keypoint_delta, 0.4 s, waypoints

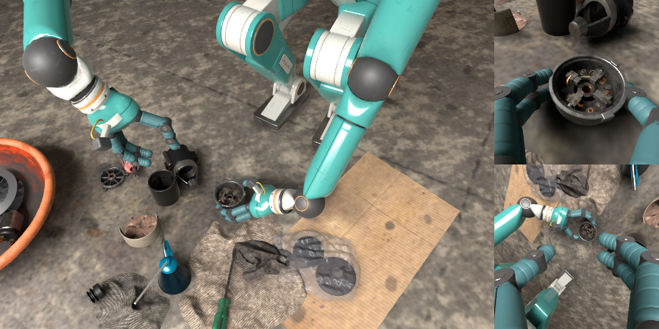R -188 531 469, 48 88 2, -88 48 -3, 50, tips 0 -34 145, 12 33 146, -12 33 146. L -79 823 548, -81 47 36, 41 1 91, 73, tips 0 57 145, 12 -33 146, -12 -33 146. Camera 846, -3 78 63, 100 4 0

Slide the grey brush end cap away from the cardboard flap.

R500500500497502500505498499t500501500i500500500m500500500 L500500501502500506497498489t500505500i500495500m500495500
